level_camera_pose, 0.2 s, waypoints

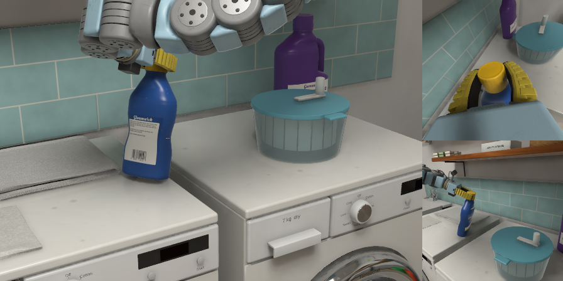R -116 296 1330, 40 44 80, 90 -1 -44, 46. Base. Camera 537, 0 34 94, 100 1 0
R471574583540544580590499456046 B500500500

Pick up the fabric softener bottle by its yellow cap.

R468572577541535584590500456036
